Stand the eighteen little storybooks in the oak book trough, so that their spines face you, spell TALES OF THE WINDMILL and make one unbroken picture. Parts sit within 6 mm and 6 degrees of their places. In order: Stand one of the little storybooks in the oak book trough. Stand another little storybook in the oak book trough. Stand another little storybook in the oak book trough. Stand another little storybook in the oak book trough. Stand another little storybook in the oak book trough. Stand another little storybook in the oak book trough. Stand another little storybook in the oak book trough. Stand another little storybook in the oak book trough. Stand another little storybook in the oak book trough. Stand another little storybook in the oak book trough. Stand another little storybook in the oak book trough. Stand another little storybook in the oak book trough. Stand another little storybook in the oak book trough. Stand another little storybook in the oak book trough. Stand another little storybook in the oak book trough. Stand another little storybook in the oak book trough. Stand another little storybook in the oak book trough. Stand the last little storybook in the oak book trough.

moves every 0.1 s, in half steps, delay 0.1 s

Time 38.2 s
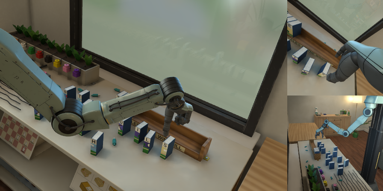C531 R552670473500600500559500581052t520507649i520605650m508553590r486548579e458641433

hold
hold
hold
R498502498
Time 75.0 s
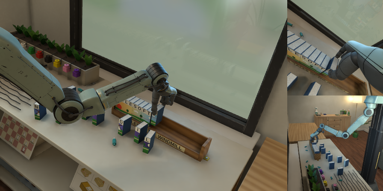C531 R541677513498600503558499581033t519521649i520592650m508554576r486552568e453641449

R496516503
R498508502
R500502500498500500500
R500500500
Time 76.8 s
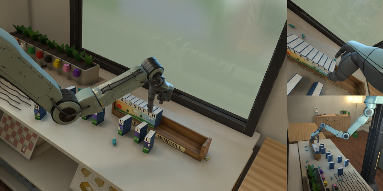C531 R534672514499600501558499581048t519511649i520602650m508553581r486550572e449644449

R391504502t500499500m500499506r500498505
R393508502500498502500r500498504
R396510504500496502500m500500502
R396510504
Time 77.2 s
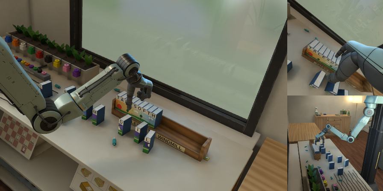C531 R511672514500600501557499582053t519507649i520605650m508552588r486549578e433653445

R395510502498498502500r500500501
R393512502498496500500
R396512504
R396512504
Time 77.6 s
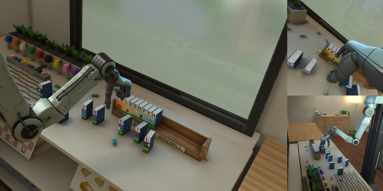C531 R488674514500600501555499583053t519507649i520605650m508553589r486548580e417659439

R395512502500498502500
R397512502500496502500
R398514504498496502500
R398514504
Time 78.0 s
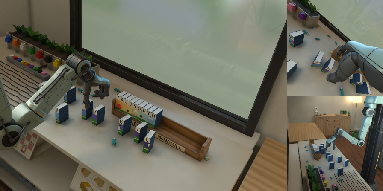C531 R465676515501600501554499584053t519507649i520605650m508553589r486548580e403662431

R398514504500498502500
R402514503
R407514502500498502500
R430512501
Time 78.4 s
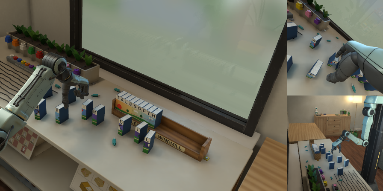C531 R443679516501600500553500585053t519507649i520605650m508553589r486548580e395662420

R454510500500498500500
R476506501
hold
hold
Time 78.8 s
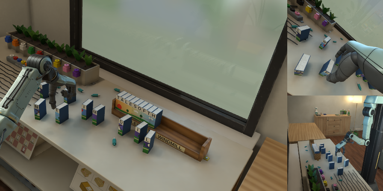C531 R431681516501600500552499585053t519507649i520605650m508553589r486548580e393662414

hold
R500522500t500503500i500497500
R500542500t500506500i500494500
R500540500t500509500i500491500
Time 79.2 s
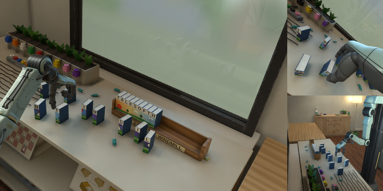C531 R431683516501600500552500585052t519507649i520604650m508553589r486548580e393662414

R502524500t500511500i500490500
R502512500t500510500i500496500
Rt500503500i500495500
Rt500503499i500494499
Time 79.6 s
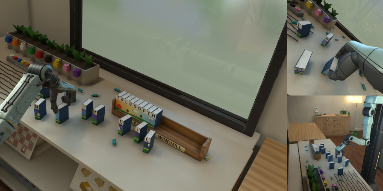C531 R432689516500600500552500585035t519519649i520594650m508553589r486548580e392662411

R500496500t501516497i502480497m500500497r500500497
R500482500t502530494i504469493m500500496r500500496
R500460500t503534492i505467491
R502434500i505468492m500500496r500500496
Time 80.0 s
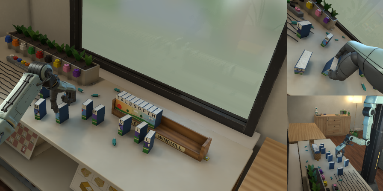C531 R432688516500600500552500585033t519519648i520590650m508553587r486548577e392662412

R510416501t503529494i504473494m500500496
R538420499t502524496i502476495m500500496r500500497
R570436497498502502500t501520497i501480496m500500496r500501497
R590452494t501516498i501484498m500500496r500501497
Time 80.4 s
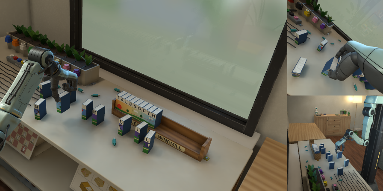C531 R437670515500600500552499585033t520520649i520590650m508553581r487548573e397662425

R598464493t501512498i502488498r500501497
R600474493500502500500t501510499i501490499m500500497r500501497
R602478493t501508499i501492499m500501497
R602482493t501509499i501491499m500501498r500501498
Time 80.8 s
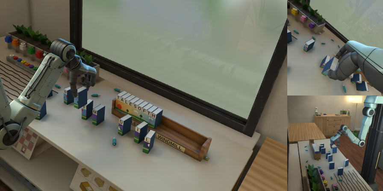C531 R456664514499600500553500585034t520519649i519591650m508553578r486550570e404661434

R602486493500502498500t500512499i501489499r500502499
R602488493502504500500t500513498i501488498
R602488493t501514498i502487498
R602490493500502498500t501512498
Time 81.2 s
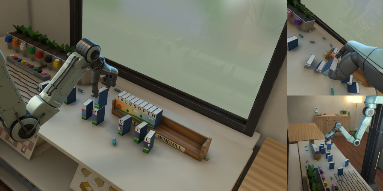C531 R481660512498600501554500584034t519519649i519591650m508554576r486552568e421657443

R602492494500502498500t501512499
R602492494
R602494493502504500500t501515498i502486498
R602494493t501516498
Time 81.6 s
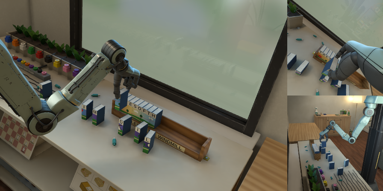C531 R501659511498600501555501584034t519519649i520591650m508554576r486552568e432653446

R600494493i501486498
R602496493500502498500t501515498
R602498493
R598498495502502498500
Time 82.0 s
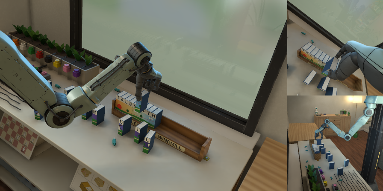C531 R524658509497600501556501583034t520519649i519591650m508554576r486552568e447645448

R590498496t501513498i502487498
R570498495500502498500
R546498498500502498500t501512498i502488498
R522500501
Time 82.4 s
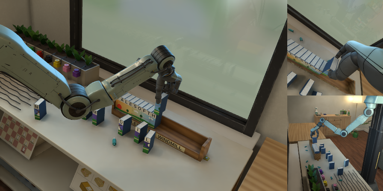C531 R544657508497600501557501582034t520519649i520591650m508554576r486552568e460636450

R504500501t500514498i501487498
Rt501517498i502484498
Rt501519497i502483497
R500502500t501518497
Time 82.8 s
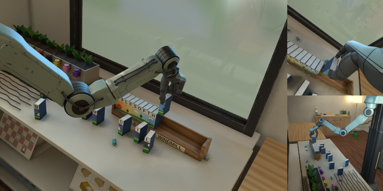C531 R547657508498600502558500582034t519519648i520591650m508554576r486552568e461634450

R500514500502502500500t501516498i501484497
R498530500t501515498
R498550500502500500500t501514498i502485497
R498562502i502486498
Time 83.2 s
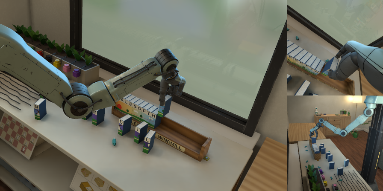C531 R547662508498600503558499581034t519519648i519591650m508554576r486552568e459636449

R498564502502500500500t501513498i502487498
R499558504502500498500t501515498i502486498
R499546504
R497536504t501516498i502485498
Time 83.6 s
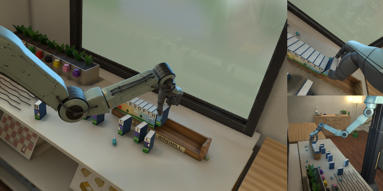C531 R547676509498600504558498581034t519519648i520591650m508554576r486552568e456639448

R497524504
R496516503t501517498
R498508500t501515498
R500504500498500502500
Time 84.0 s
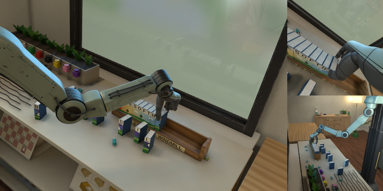C531 R546681510498600504558498581034t519519648i520591650m508554576r486552568e455640448

Rt501514499i501485498
Rt501513499i501486498
hold
Rt501512498i502488498
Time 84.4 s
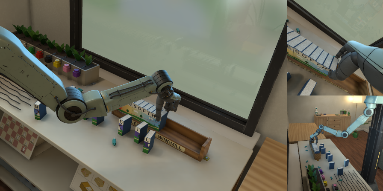C531 R546681510497600503558499581034t519519649i519591650m508554576r486552568e456640448

Rt501508499i501492499
R498500500500500498500t500503500i500497500
R496500503497500496500t500500501i499500500
Rt500499500i500501500
R500498500
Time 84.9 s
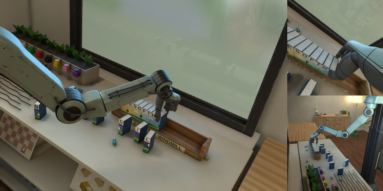C531 R546681510499600502558499581037t519517649i519592650m508554576r486552568e455640448

R500490500t500499500i500501500
R498478500t500497500i500503500
R494456503t500494500i500508500m500499504r500498503
R483440506t500492500i500510500m500499507r500499506
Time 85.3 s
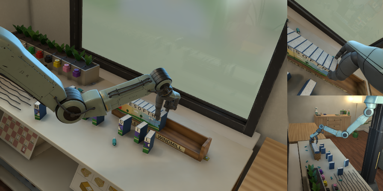C531 R545679510499600502558499581039t519516649i519593650m508554576r486552568e455640448

R450450521500502500500t500492500i500509500m500500507r500499506
R418472535t500496500m500500507r500499507
R401490541m500500507r500498505
R399496542r500498505
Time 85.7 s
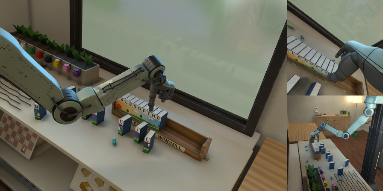C531 R535669514500600502559498581052t519507649i519604650m508553584r486550575e450643450

R399502542
R399504542498502502500m500500501
R401506541
R401506541
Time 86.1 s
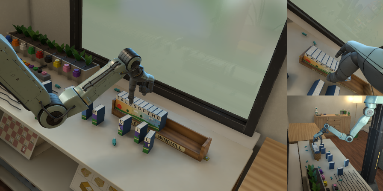C531 R513669523500600502560499580052t519507649i519605650m508553589r487548579e436650451

R401508541
R401510541500502500500
R403510541
R401510541
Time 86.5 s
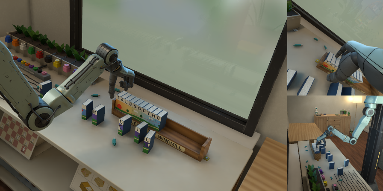C531 R491670532500600501560499580052t519507649i519605650m508553589r487548580e424655451

R401512541498500502500
R403514541
R402514539500502500500
R402514539
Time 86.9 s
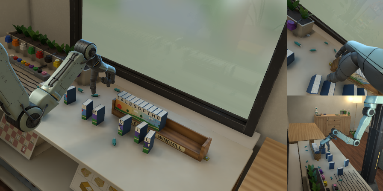C531 R467673542500600500561500579052t519507649i519605650m508553589r487548580e412657450

R403518541
R405520541500500502500
R406522539
R412522536
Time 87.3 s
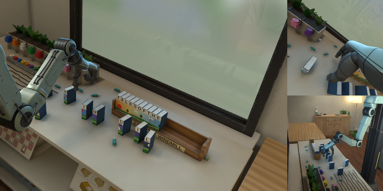C531 R445677551500600500562500578052t519507649i519605650m508553589r487548580e405658451

R431520527500500500500
R456516518
R479508509
R494502503500500502500
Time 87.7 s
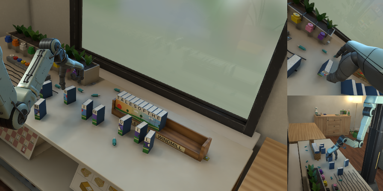C531 R432681556501600500562499578052t519507649i519605650m508553589r487548580e402658452

hold
hold
R500522500t501502500i501498500
R500542500t501505500i501495500
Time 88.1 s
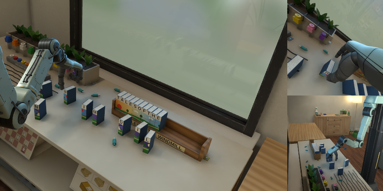C531 R432682557500600500562500578052t519507649i519605650m508553589r487548580e402658451

R502540498t500508500i500492500
R502524498t500510500i500490500
R500510500t500510500i500490500
Rt500503499i500496499
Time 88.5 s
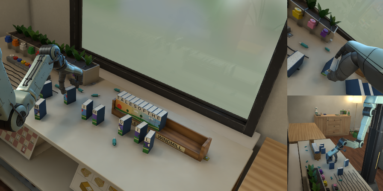C531 R432689556500600500562500578041t519515649i519597650m508553589r487548580e401659449

Rt501513498i502486498m500500498r500501497
R500496500t502526495i504474495m500500496r500500496
R500480500t503534492i505467492
R502460500t503532492i504469492m500500496r500500497
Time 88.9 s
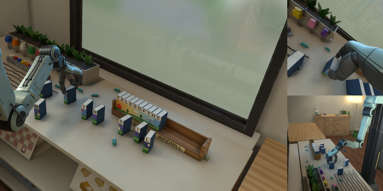C531 R432689556500600500562500578033t519520649i521591650m508553586r487549576e401659450

R508434497t503532493i503469492m500500496r500500497
R519416491t502528494i502472493m500500496r500500497
R544420480t502524496i502476495m500500496r500501497
R569432471500498500500t502520497i502481497m500500496r500501497
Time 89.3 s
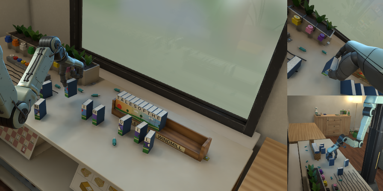C531 R433676556500600501562499578033t519520649i520590650m508553582r487549573e403657453

R584448463t501515498i501486498r500501497
R591460460t501512498i501488498m500500497r500501497
R593468459t501510499i501490499m500501497
R593474459498498500500t501509499i501491499r500501498
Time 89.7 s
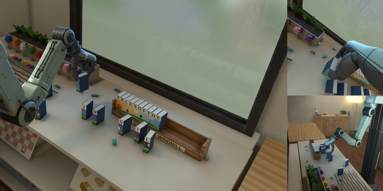C531 R453663547500600501561499579034t520519649i519591650m508553577r486550569e412656456

R593478459t501512499i502489499r500501499
R595482459500500500500t501514498i502487498r500501499
R597484459502500500500t501515498i502486498
R595486457i501485498
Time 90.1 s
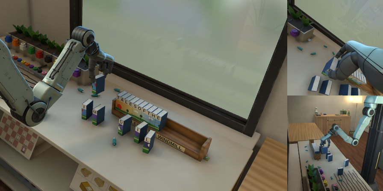C531 R472659539499600501561500580034t520520649i520591650m508554576r486551568e419654456

R595488457500498500500
R595490459t501516498
R597492459
R597494457t501514498i502486498
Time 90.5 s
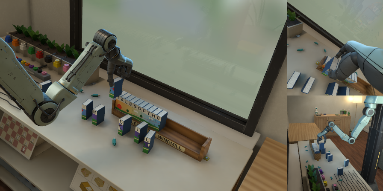C531 R493656530499600501559500580034t520520649i519591650m508554576r486551567e430651455

R597494457500500500500t500512498i502487498
R595496457500498500500i502488498
R595498459
R595500459t500513498i501487498
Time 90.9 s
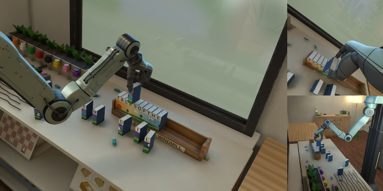C531 R515655520498600501559500581034t520519649i520591650m508554576r486551567e443646453

R595500457t501516498i501484498
R595502457t501518497i502483497
R593504459502500498500
R586506462t501516498i502484497
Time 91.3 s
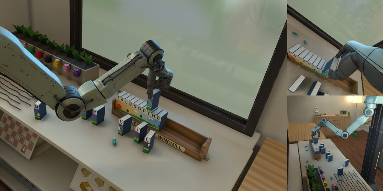C531 R539656510498600501558500581034t519520648i519591650m508554576r486551567e458637450

R567506471500500500500t501515498i501485498
R546506482i501486498
R521502491500500498500t501514498
R504500497t501513498i502487498
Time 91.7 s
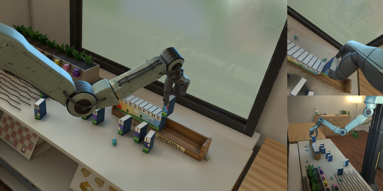C531 R551657505497600502558500581034t519519649i519591650m508554576r486551567e465632448

Ri502488498
Rt501512499
R500502500
R500514500504500501500t501515498i502486498
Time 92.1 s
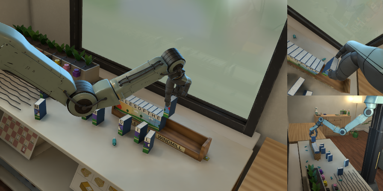C531 R552657504498600502558500581034t519519648i519591650m508554576r486551567e465632448

R498530500506498503500t501517498i502484498
R498548500
R498564500502500500500
R498566502t501515498i502485498
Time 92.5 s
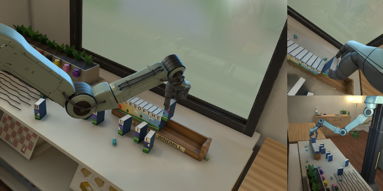C531 R552664504496600504557499582034t519520649i520591650m508554576r486551567e463633447

R499558504502500498500t501513498i502487498
R499546504t500512498i501488498
R499536504t501511498i501489498
R497524504t501511499
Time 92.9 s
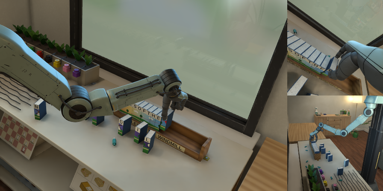C531 R552678505497600505557497582034t519519649i520591650m508554576r486551567e460636446

R496516503t501513498i501488498
R496508503t501517498i502485498
R498504502498500502500t501519497i502483497
hold
